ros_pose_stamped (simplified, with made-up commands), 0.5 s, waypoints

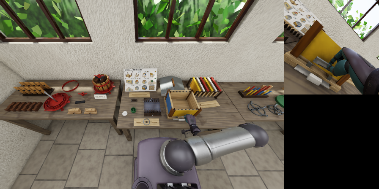R 426 -281 872, 60 -6 -80, 80 5 60, 0, tips 16 38 124, 17 52 126, 6 46 62, -10 43 56, -22 42 51. Base. Head 0 52. Camera 16 151 1760, 61 0 -79, 0 -100 0
pose: {position: {x: 0.4258, y: -0.2807, z: 0.8718}, orientation: {x: 0.658, y: 0.682, z: 0.200, w: 0.250}}
gripper: {position: 0.0000}
thumb: {thumb_x: 0.0165, thumb_y: 0.0377, thumb_z: 0.1239}
index: {index_x: 0.0172, index_y: 0.0524, index_z: 0.1258}
middle: {middle_x: 0.0063, middle_y: 0.0455, middle_z: 0.0624}
ring: {ring_x: -0.0099, ring_y: 0.0432, ring_z: 0.0559}
little: {little_x: -0.0220, little_y: 0.0423, little_z: 0.0505}
base: {forward: 0.0000, left: 0.0000, turn_left: 0.000}
head: {pan: 0.000, tilt: 0.908}

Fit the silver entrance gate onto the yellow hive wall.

pose: {position: {x: 0.4394, y: -0.2781, z: 0.8517}, orientation: {x: 0.663, y: 0.682, z: 0.201, w: 0.237}}
gripper: {position: 0.0001}
thumb: {thumb_x: 0.0196, thumb_y: 0.0517, thumb_z: 0.1189}
index: {index_x: 0.0194, index_y: 0.0382, index_z: 0.1196}
middle: {middle_x: 0.0064, middle_y: 0.0455, middle_z: 0.0624}
ring: {ring_x: -0.0101, ring_y: 0.0430, ring_z: 0.0558}
little: {little_x: -0.0215, little_y: 0.0418, little_z: 0.0508}
base: {forward: 0.0000, left: -0.0001, turn_left: 0.000}
